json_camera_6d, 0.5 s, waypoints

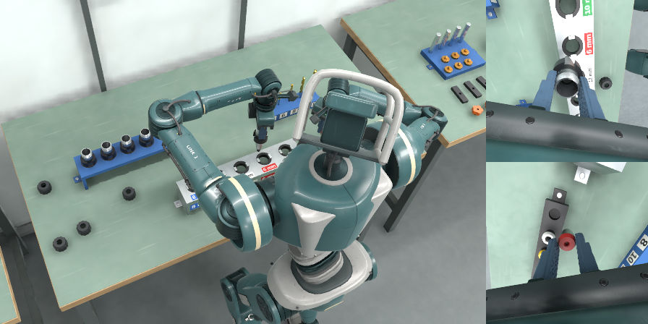R 272 -101 1794, -6 56 83, -83 -49 27, 25. L 55 -96 1640, -6 57 82, 9 82 -56, 31. Base. Camera 2307, 6 -57 -82
{"right": {"position": [0.272, -0.101, 1.794], "rotation": [-0.553, 0.670, -0.496, -0.831, -0.486, 0.270], "gripper": 0.025}, "left": {"position": [0.055, -0.096, 1.640], "rotation": [0.994, -0.044, 0.101, 0.093, 0.822, -0.562], "gripper": 0.031}, "base": [0.000, 0.000, 0.000]}

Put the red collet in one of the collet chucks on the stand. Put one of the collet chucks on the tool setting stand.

{"right": {"position": [0.272, -0.102, 1.794], "rotation": [-0.553, 0.669, -0.496, -0.831, -0.487, 0.270], "gripper": 0.016}, "left": {"position": [0.072, -0.051, 1.695], "rotation": [0.907, -0.319, 0.275, 0.418, 0.758, -0.501], "gripper": 0.022}, "base": [0.000, 0.000, 0.000]}
